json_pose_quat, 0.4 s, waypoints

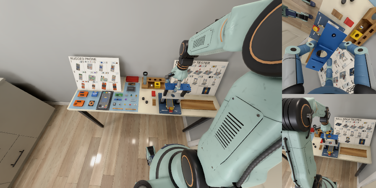R 414 -66 249, -1 -1 -100, 99 -16 0, 61, tips 0 -44 147, 30 19 146, -31 19 146. Base. Camera 42 202 744, 54 -6 -84, -11 -99 0
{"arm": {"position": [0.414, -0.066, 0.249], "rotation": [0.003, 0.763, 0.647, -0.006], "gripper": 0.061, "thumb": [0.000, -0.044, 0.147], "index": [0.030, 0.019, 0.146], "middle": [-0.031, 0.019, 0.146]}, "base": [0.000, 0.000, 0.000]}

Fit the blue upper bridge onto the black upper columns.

{"arm": {"position": [0.414, -0.066, 0.235], "gripper": 0.046, "thumb": [0.000, -0.031, 0.144], "index": [0.029, 0.011, 0.145], "middle": [-0.028, 0.010, 0.145]}}
